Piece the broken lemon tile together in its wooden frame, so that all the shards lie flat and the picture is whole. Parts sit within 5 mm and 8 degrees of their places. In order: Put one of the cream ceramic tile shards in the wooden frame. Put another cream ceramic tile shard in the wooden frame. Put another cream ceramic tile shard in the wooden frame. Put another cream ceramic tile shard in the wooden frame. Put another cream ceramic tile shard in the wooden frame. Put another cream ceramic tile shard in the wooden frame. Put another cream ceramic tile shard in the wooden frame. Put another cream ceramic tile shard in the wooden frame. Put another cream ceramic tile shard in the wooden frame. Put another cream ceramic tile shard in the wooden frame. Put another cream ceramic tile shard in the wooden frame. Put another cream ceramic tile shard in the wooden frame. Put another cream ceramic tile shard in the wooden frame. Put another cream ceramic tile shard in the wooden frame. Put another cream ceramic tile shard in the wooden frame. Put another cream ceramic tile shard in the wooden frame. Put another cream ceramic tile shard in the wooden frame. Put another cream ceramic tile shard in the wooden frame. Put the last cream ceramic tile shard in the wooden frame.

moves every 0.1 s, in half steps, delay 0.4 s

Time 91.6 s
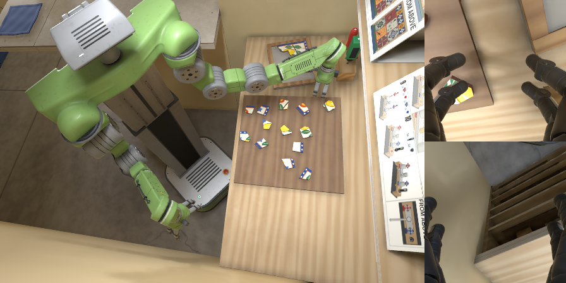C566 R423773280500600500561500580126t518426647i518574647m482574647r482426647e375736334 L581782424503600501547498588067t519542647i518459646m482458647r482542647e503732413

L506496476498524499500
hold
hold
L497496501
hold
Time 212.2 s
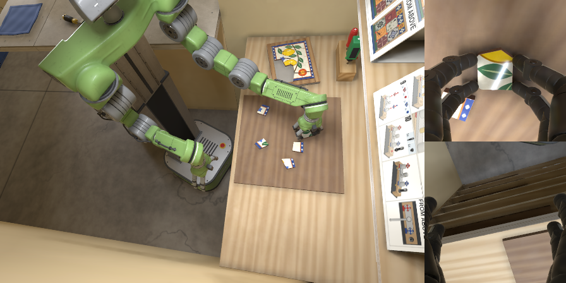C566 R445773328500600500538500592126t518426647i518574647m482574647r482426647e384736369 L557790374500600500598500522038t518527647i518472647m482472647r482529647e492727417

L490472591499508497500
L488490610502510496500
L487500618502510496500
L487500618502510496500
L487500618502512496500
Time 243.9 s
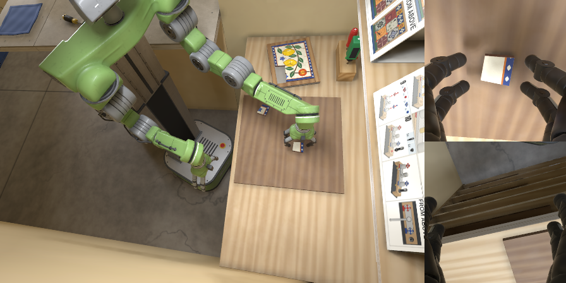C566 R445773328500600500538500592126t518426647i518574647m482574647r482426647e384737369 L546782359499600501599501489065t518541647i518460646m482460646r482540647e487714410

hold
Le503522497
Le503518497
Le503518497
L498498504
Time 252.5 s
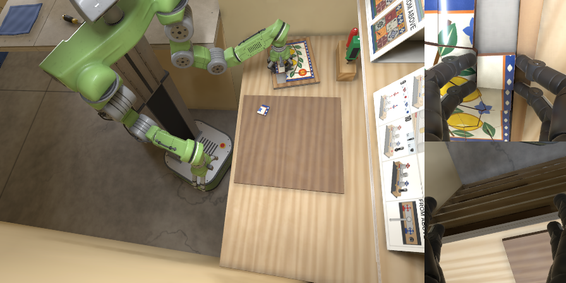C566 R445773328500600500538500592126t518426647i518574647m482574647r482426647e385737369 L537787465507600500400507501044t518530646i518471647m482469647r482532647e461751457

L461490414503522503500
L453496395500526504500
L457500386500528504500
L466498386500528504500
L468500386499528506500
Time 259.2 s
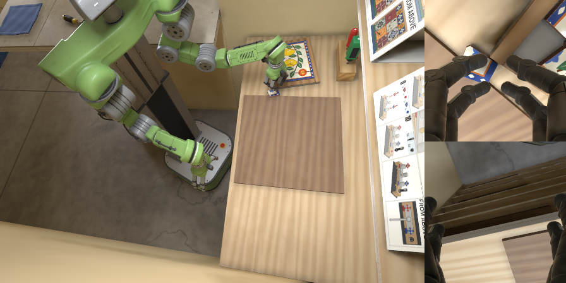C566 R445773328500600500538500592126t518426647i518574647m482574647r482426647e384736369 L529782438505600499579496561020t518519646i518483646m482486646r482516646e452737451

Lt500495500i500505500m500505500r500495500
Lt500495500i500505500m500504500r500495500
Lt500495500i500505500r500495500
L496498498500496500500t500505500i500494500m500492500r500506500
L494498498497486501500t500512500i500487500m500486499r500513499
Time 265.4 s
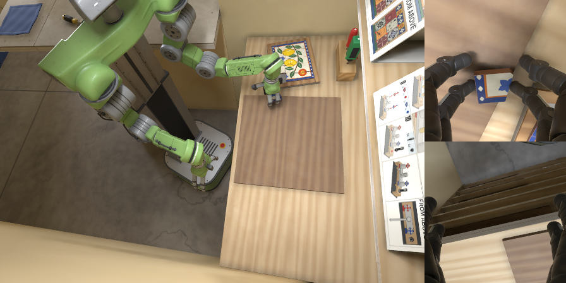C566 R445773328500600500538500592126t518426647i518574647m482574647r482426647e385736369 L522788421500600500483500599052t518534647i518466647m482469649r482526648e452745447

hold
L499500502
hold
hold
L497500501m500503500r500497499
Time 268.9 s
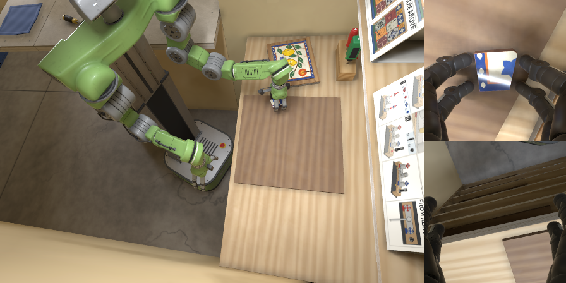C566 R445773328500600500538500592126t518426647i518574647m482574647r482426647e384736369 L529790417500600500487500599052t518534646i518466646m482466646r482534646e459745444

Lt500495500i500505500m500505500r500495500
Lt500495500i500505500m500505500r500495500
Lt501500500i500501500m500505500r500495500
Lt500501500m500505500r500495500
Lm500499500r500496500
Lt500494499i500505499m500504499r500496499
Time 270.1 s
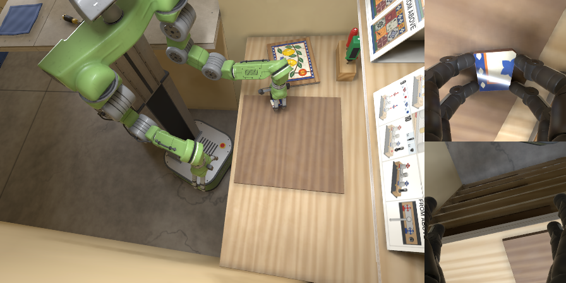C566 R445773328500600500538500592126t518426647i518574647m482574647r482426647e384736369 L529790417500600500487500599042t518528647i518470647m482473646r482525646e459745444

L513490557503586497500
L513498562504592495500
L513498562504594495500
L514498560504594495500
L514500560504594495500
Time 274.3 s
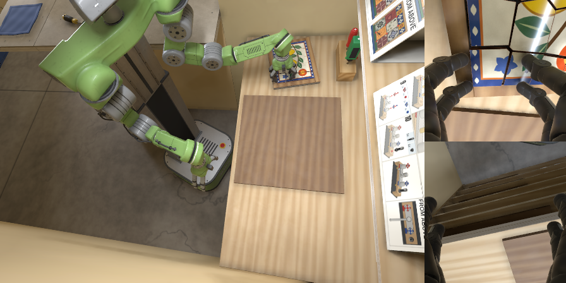C566 R445773328500600500538500592126t518426647i518574647m482574647r482426647e385737369 L539787451508600501600492504059t519537647i518462647m482464646r482536646e459738453

L498484499t500503500i500498500m500497500r500503500
L498470506500498500500t500508500i500492500m500492500r500509500
L496460531499488502500t500513500i500487500m500486500r500514500
L496456561498476504500t500516500i500483500m500483500r500517500
L496452592498466506500t500518500i500482500m500482500r500518500
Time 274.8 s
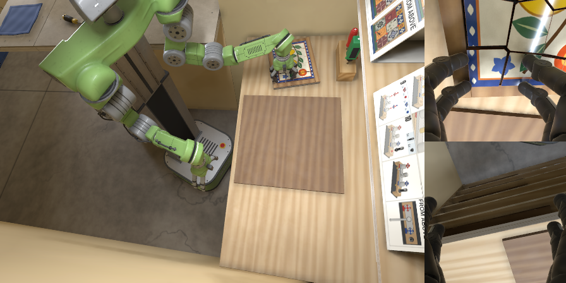C566 R445773328500600500538500592126t518426647i518574647m482574647r482426647e384737369 L540786451508600501600492504060t519538647i518462647m482463646r482537646e459737453

L496448611497458507500i500487500m500487500e526474531
L495446615497456507500e530470537
L495442609499458506500
L496440587502466505500
L496446561500476504500e524466525
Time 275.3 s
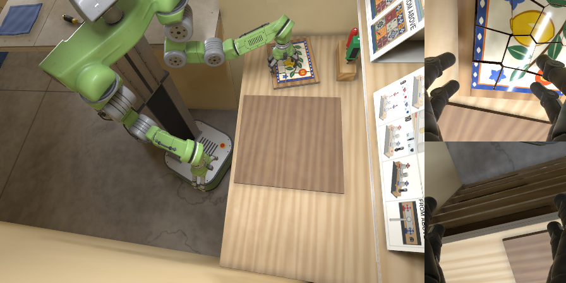C566 R445773328500600500538500592126t518426647i518574647m482574647r482426647e384737369 L539776463506600500598494520096t519556647i518444647m482444647r482556647e461733456

L496464531501488503500
hold
hold
hold
hold
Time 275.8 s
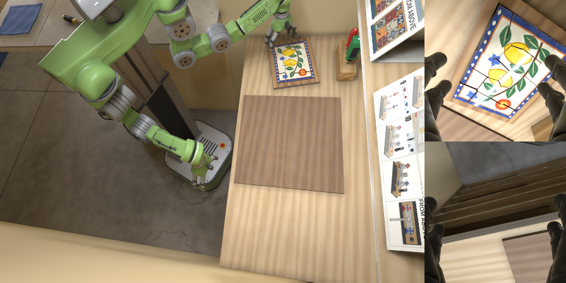C566 R445773328500600500538500592126t518426647i518574647m482574647r482426647e384736369 L538761489501600499585500553110t519563647i518438647m482437647r482562647e469722466

hold
L497498501
hold
hold
hold
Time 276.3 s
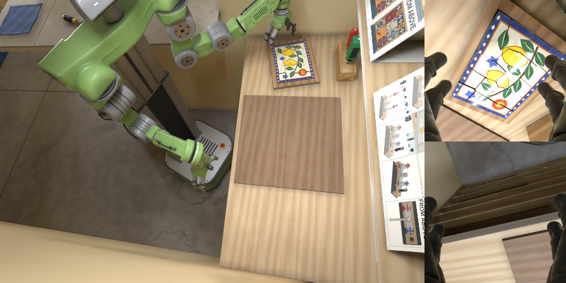C566 R445773328500600500538500592126t518426647i518574647m482574647r482426647e384736369 L538760489500600500585500553110t519563647i518438647m482437647r482562647e469722466

hold
hold
hold
hold
hold
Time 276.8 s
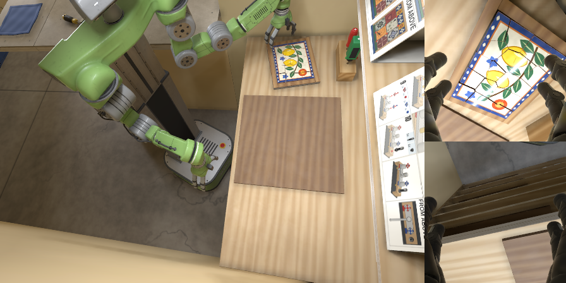C566 R445773328500600500538500592126t518426647i518574647m482574647r482426647e384736369 L538760490500600500585500553110t519563647i518438647m482437647r482562647e469722466

done
